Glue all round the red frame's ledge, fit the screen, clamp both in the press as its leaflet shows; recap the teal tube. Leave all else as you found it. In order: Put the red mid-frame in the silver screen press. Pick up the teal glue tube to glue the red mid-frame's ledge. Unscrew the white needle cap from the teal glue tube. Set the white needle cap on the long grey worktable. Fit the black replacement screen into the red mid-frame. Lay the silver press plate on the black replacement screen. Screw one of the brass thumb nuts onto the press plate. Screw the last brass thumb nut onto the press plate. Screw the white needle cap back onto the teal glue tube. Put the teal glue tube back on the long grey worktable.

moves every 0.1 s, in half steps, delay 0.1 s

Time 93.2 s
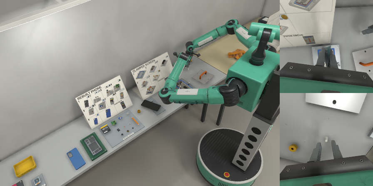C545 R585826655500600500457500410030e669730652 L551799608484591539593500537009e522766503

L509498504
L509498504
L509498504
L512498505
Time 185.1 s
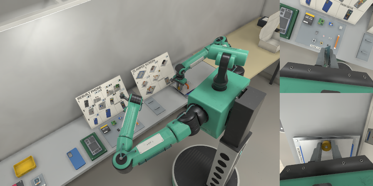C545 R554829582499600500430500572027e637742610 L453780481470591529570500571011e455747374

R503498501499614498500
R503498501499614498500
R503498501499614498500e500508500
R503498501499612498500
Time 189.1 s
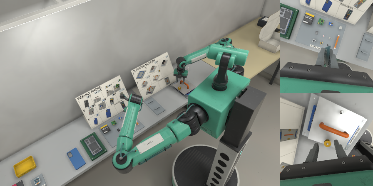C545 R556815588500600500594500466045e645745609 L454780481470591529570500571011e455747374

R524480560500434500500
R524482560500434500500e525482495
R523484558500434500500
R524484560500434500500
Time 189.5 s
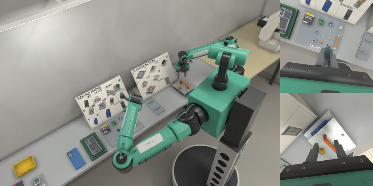C545 R561810601500600500599500514045e652741608 L454780481470591529570500571011e455746374

R524488560500434500500
R523488561500434500500
R522490559500432500500
R523492558501432502500
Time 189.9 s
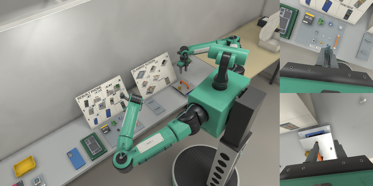C545 R566808613500600500584500554045e657740607 L454780481470591529570500571011e455746374

R524494560501434502500
R524494560500434500500
R523496558500434500500e504492500
R523500558500434500500
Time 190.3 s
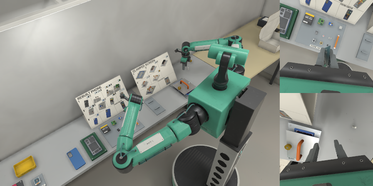C545 R571807626500600500548500588045e661739606 L454780481470591529570500571011e455746374

R524500560500434500500
R523502558500434500500
R523506558500434500500
R523506558501434502500
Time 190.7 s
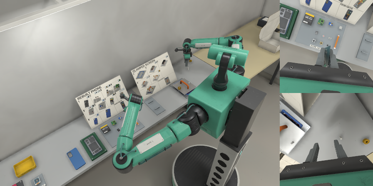C545 R576808641500600499495501600045e661739606 L454780481470591529570500571011e455747374

R522508559501434502500
R524510560502434499500
R523512558502434499500
R523514558500434500500e481500504
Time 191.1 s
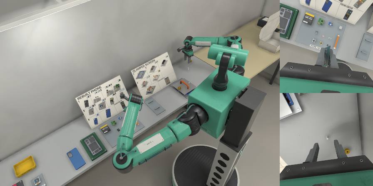C545 R581810654500600500449500586045e660740606 L454780481470591529570500571011e455747374

R523516558500432500500 Le499500503
R523518558500432500500e475506505
R523520558500434500500
R522516559501434502500
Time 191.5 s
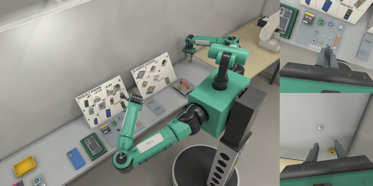C545 R586814667500600500414500551045e656742607 L454780481470591529570500571011e455746374

R523524558500434500500
R523522558500434500500
R520522553501440502500
R519520547503446501500
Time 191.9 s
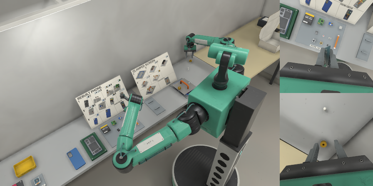C545 R590819678500600499401500511045e649744609 L454780481470591529570500571011e455746374

R514514533502460499500
R508508518502476499500
R504502507500488500500
hold
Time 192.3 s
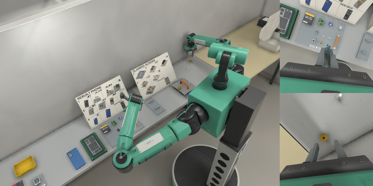C545 R593823686500600500402500480045e642747609 L454780481470591529570500571011e455746374

R501496497
hold
hold
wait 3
R501496497
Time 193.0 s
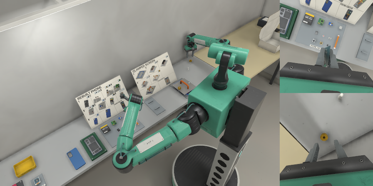C545 R593823687500600500402500479045e642747609 L454780481470591529570500571011e455746374

hold
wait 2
R505514493
R510530490
R513540490
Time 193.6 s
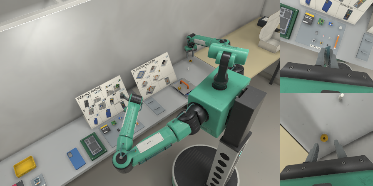C545 R594825686500600500402500479045e642748609 L454780481470591529570500571011e455746374

R509542492
R504538495
R503530496
R501514497
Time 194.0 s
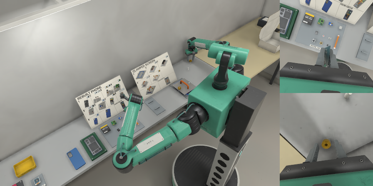C545 R595834685500600500402500479045e642752609 L454780481470591529570500571011e455746374

hold
R501498497
hold
R501498497502500499460
R501498497502500499460
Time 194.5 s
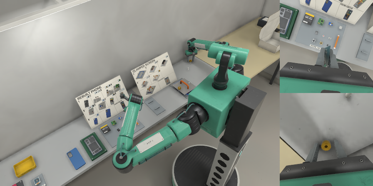C545 R595835685500600500402500479045e641753608 L454780481470591529570500571011e455746374

R501496497501500502460
hold
R502494499500500500500
R501482497
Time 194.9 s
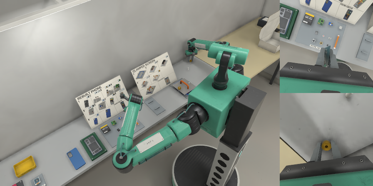C545 R595835685500600500402500479027e642753608 L454780481470591529570500571011e455746374

R499468494
R497460479500494500500
R494460457500484500500
R487468427500474500500
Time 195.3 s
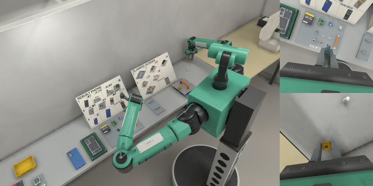C545 R595829682500600500403500476027e645750608 L454780481470591529570500571011e455746374

R483478404500466500500
R480484394498464501500
R480484394498464501500
R480486394498462501500
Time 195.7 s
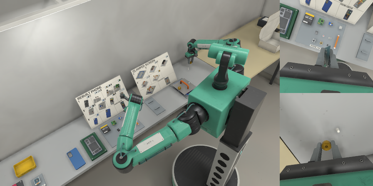C545 R591825665500600501410501456027e659746606 L454780481470591529570500571011e455746374

R480486394498462501500
R480486394497464499500
R480486394497464499500e518486495
R481486396500462500500
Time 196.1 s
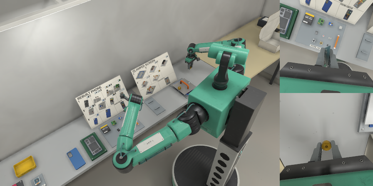C545 R587823643500600501426500433027e668744603 L454780481470591529570500571011e455746374

R479486397500462500500
R481486396498464501500
R480486394497464499500
R480486399500464500500
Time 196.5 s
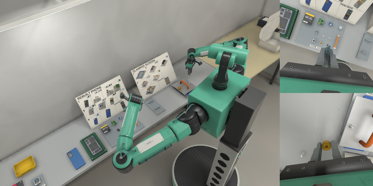C545 R582820618500600501450500414027e671742602 L454780481470591529570500571011e455746374

R481488405500466500500
R486490425498474501500
R490494450497482499500
R498496476
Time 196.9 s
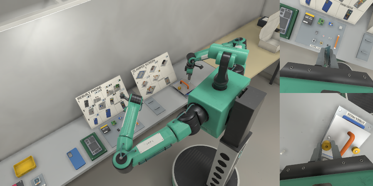C545 R578818600500600501470500405027e669743603 L454780481470591529570500571011e455746374

R501498493500498500500
R502498499
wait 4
R502500499
hold
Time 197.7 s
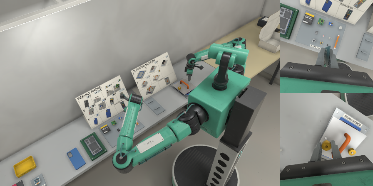C545 R578818598500600500472500404027e668743603 L454780481470591529570500571011e455746374

hold
R500498500
hold
R503502501
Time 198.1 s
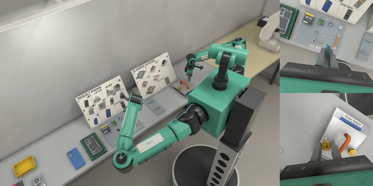C545 R578818598500600500472500404027e668743603 L454780481470591529570500571011e455746374

R504510500
R504516500
R503518501
R502512499
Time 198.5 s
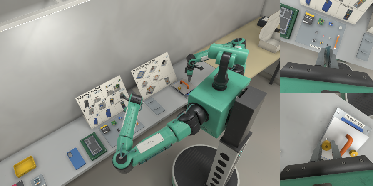C545 R578820599500600500472500404027e668744603 L454780481470591529570500571011e455746374

R502504499
hold
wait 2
R501500497
R501504497
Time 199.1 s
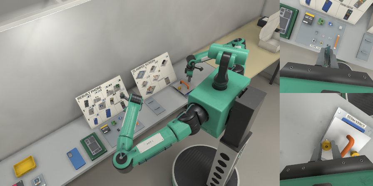C545 R578822599500600500472500404027e668744603 L454780481470591529570500571011e455746374

R503508496
R502510499
R502510499
R502510499
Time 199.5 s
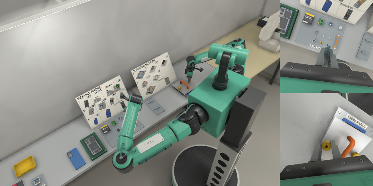C545 R578824599500600500472500404027e668745603 L454780481470591529570500571011e455746374

R502508499
R502508499
R502510499
R502510499
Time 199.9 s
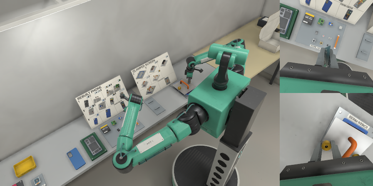C545 R578826599500600500472500404027e667746603 L454780481470591529570500571011e455746374

R502506499
hold
hold
R502506499500544500500e497498502
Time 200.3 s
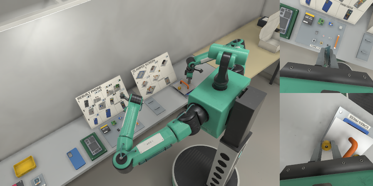C545 R578827599500600501472501404027e667746603 L454780481470591529570500571011e455746374

R502506499500588500500
R502506499500606500500
R502506499501608502500
R502506499501608502500
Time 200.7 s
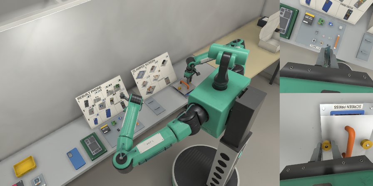C545 R578827599500600500422500437027e667746603 L454780481470591529570500571011e455746374

R504506500500608500500e497506499
R504506500500608500500
R504506500502610499500
R504506500502610499500
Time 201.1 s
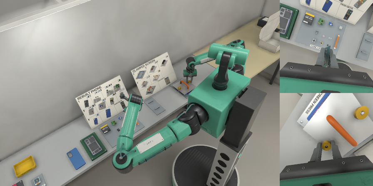C545 R578827599500600500400500501027e667747603 L453780481470591529570500571011e455746374

R504508500502608499500e498504501
R506508499502608499500e500504500
R506508499502608499500e500504500
R506508499502610499500
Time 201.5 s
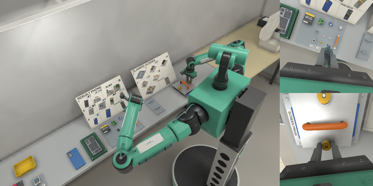C545 R577827599500600500439500579027e667748603 L453780481470591529570500571011e455746374

R506508499502610499500
R508508498502608499500
R508508498501608497500
R508508498501608497500
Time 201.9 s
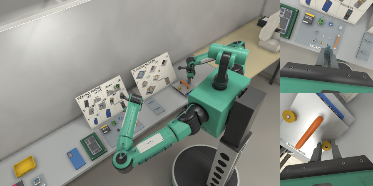C545 R577827599499600500514500599027e668749602 L453780481470591529570500571011e455746374

R507508496501608497500e494504501
R507508496501610497500e497500502
R507508496501610497500
R506508494499608498500
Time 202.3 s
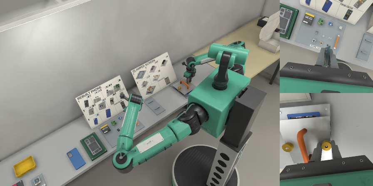C545 R577827599499600500581501559027e668750602 L454780481470591529570500571011e455746374

R506508494499608498500
R506508494499608498500
R506508494499608498500
R505508493499608498500e494506501
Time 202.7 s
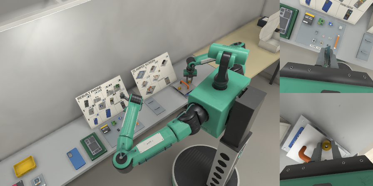C545 R578827599499600501599501483027e669752602 L454780481470591529570500571011e455746374

R503508494499608498500e492504502
R503508494499608498500
R503508494497602499500
R503508494497564499500
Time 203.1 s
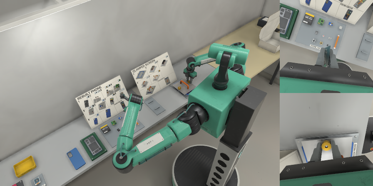C545 R578827599500600501565501424027e669752601 L454780481470591529570500571011e455746374

R502508495499524498500
hold
hold
R502498499500500500500
hold
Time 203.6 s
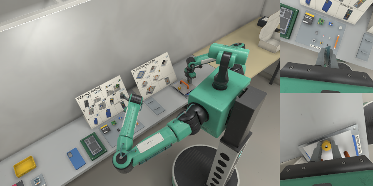C545 R578827599500600501540501408027e669753601 L454780481470591529570500571011e455746374

hold
hold
R501502497497454499510
R502506495497408499500
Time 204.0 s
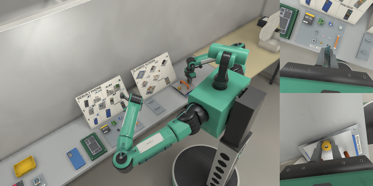C545 R578827599500600501544501410027e669753601 L454780481470591529570500571011e455746374

R503506496500390500500
R502502499500390500500
R502498499500390500500e493492504
R501498497500390500500
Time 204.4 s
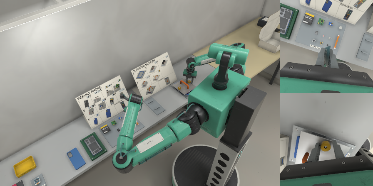C545 R578828599500600500591500459037e669753601 L454780481470591529570500571011e455746374

R501498497500390500500
R502500499500390500500
R502500499498390501500
R502498499498390501500e495490503
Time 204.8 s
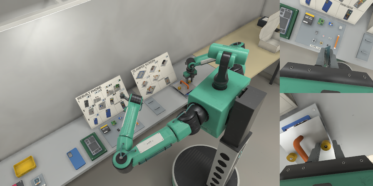C545 R578828599500600500588500548037e668752602 L454780481470591529570500571011e455746374

R502498499500390500500
R500498500500390500500
R501500497500390500500
R502498499500390500500
